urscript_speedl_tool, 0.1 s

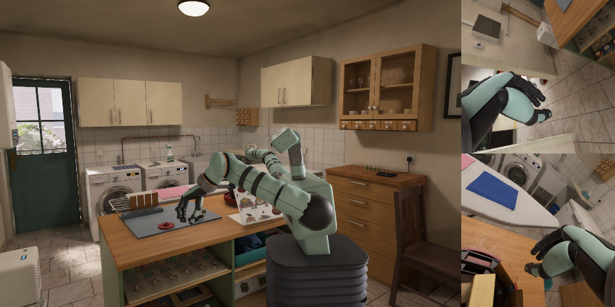R 104 422 2102, -12 99 -1, -9 -1 100, 16, tips 13 25 105, 18 53 105, 3 54 105. L -136 304 814, -19 93 -30, 86 1 -51, 15, tips 13 -26 105, 17 -54 105, 4 -53 105. Base. Camera 1474, 0 12 99, 100 1 0

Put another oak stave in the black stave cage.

speedl(in_tool([-0.011, 0.002, 0.000, 0.00, 0.00, 0.00]), a=5) # right
rq_move(205) # right
set_thumb([0.000, 0.000, 0.000]) # right
set_index([0.000, 0.000, 0.000]) # right
set_middle([0.000, 0.000, 0.000]) # right
speedl(in_tool([0.006, 0.008, -0.008, 0.00, 0.00, 0.00]), a=5) # left
rq_move(208) # left
set_thumb([0.000, 0.000, 0.000]) # left
set_index([0.000, 0.000, 0.000]) # left
set_middle([0.000, 0.000, 0.000]) # left
set_base([0.029, 0.008, 0.07])
